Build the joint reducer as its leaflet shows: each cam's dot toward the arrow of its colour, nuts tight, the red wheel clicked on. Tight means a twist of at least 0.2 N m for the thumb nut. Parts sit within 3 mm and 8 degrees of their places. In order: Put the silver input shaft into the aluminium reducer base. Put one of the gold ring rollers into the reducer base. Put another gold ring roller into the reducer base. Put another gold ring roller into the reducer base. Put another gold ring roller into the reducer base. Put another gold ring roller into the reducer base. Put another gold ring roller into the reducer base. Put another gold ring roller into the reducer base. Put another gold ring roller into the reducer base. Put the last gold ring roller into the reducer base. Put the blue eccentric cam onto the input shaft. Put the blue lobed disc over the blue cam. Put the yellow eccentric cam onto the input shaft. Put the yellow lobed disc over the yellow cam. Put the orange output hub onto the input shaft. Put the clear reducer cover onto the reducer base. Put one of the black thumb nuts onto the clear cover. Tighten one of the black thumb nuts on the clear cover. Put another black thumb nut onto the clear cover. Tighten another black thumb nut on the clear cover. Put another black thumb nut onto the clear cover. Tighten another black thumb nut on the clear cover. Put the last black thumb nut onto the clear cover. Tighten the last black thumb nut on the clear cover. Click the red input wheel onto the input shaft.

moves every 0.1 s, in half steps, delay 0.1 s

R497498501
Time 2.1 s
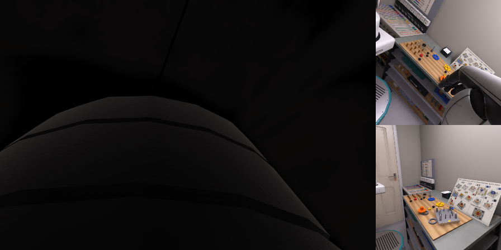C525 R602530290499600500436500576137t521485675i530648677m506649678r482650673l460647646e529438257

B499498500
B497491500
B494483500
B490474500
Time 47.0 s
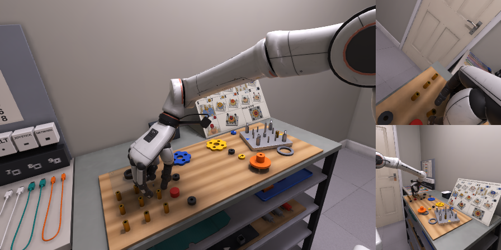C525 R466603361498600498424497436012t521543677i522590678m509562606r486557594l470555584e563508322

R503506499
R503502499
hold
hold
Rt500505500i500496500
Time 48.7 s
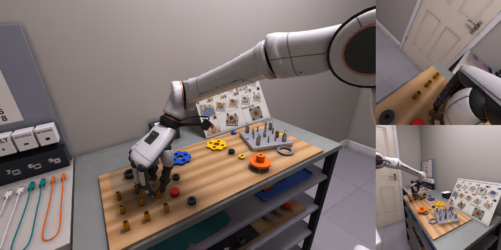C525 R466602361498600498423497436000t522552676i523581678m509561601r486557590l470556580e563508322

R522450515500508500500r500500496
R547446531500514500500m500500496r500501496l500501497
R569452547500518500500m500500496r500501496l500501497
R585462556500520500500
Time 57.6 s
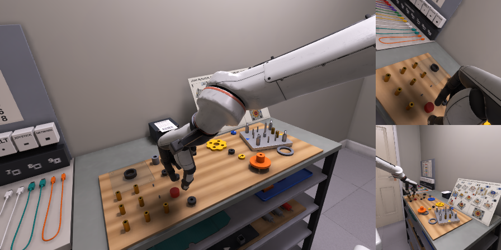C525 R480593354498600503433497574012t521543676i522590678m509562605r486557594l470556584e597496291

R459526464
R474528477
R488518490499502502500
hold
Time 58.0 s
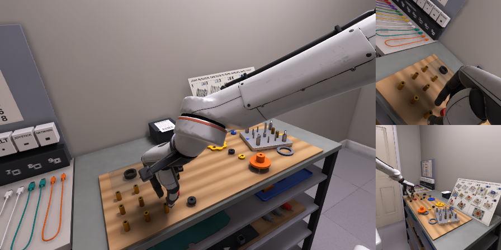C525 R474598348498600503436496576012t521543676i522590678m509562605r486557594l470556584e591496293

hold
R502498501
hold
R502508501
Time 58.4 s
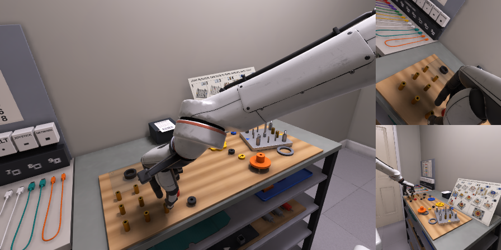C525 R474599348498600503436496577012t521543676i522590678m509562605r486557594l470556584e591496293

R504516501
R504520501
R502518501500498500500
R502516501
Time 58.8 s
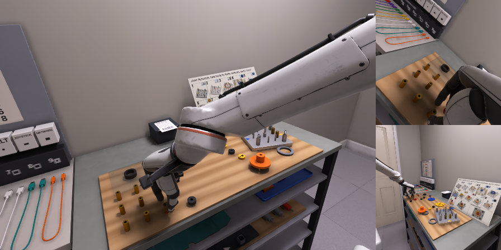C525 R474603348498600503435496576012t521543676i522590678m509562605r486557594l470556584e589496294

R502510501
R502504501
hold
hold
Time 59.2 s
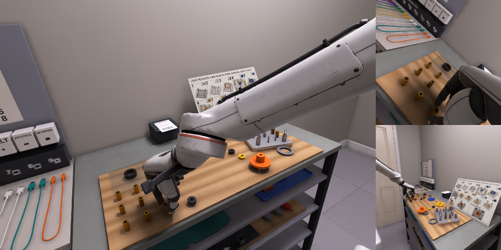C525 R474604349498600503435497576012t521543676i522590678m509562605r486557594l470556584e588496294

hold
hold
hold
R504498501
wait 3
Rt500504500i501495500
hold
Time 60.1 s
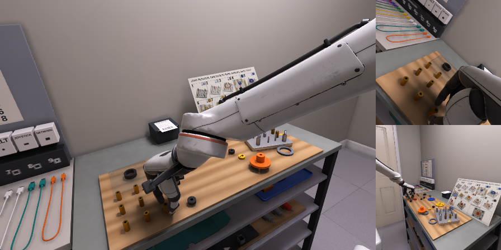C525 R474604349498600503435496576011t521544676i522589678m509562605r486557594l470556584e589496294

Rt500504500i501494500
Rt500504500i500495500
Ri500495500
Rt500503500i500495500
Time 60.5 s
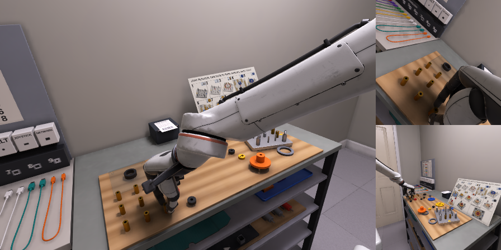C525 R474604349498600503435496576002t522549676i523582678m509562605r486557594l470556584e589496294

Rt500504500i501494500
Rt500502499i501497499
Rt500507498i501493497m500500497r500500497l500500498
Rt501511496i502489495m500499495r500500496l501500496
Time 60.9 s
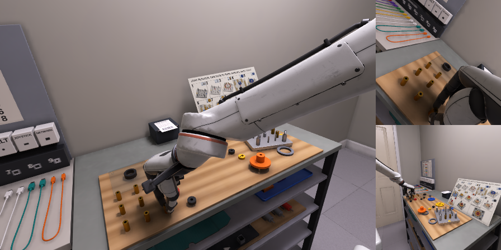C525 R474604349498600503435496576000t522549676i523580678m509562605r486557593l470556584e589496294

R502492501t501512496i502489496r500500496
R502478501t501512496i502489496m500500495r500500496l501501496
R507462504500502500500m500500495r500500496l501501496
R521452513500504500500t501511497r500500496
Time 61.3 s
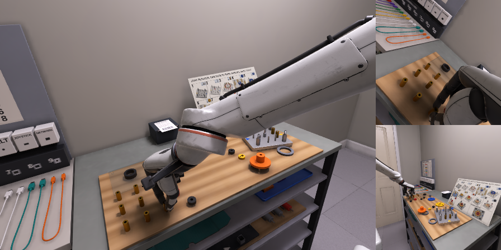C525 R474600349498600503436496576000t522550676i523579678m509561598r486557588l470556579e591496293

R540450527500508500500m500500496r500501496l500501497
R563458545500514500500m500500496r499501496l500501497
R578468558498516499500
R585476562498516499500m500500496r499501496l500501497
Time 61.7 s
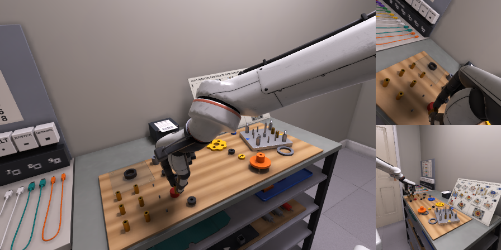C525 R487591358498600503443496582000t522550676i523579678m509561594r486557583l470558575e600496289

R587482563501516498500
R589486565503514499500m500501497r500502498l500501498
R587488565501514498500
R587490565501514498500t501512497m500502498r500502499l500501499
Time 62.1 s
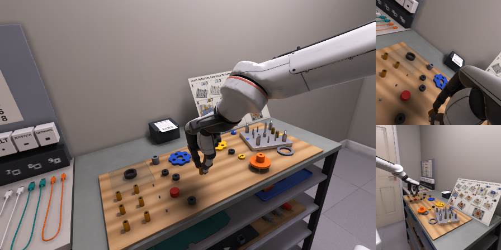C525 R505588371497600502452497587000t522550676i523579678m509562590r486559580l469559573e607496283

R589492565501514498500
R589494563503514497500
R587494563503514497500r499502499
R589494565501514498500
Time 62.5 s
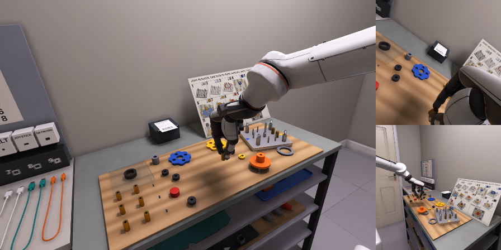C525 R524586385498600503461497592000t522550676i523579678m509564589r486560580l469560572e607497278

R588496567501514498500
R589496565503514497500
R587498563503514497500
R589498565501514498500
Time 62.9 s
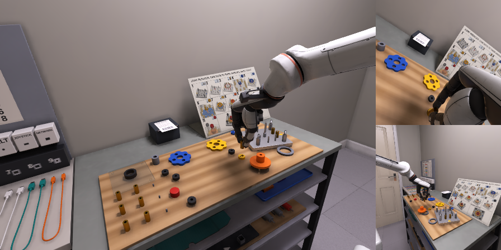C525 R543586399498600503470497595000t522551676i523579678m509564589r485561579l469560572e603497277

R587500565501514498500
R589500565503514497500
R589502565503514497500
R587504565503514497500
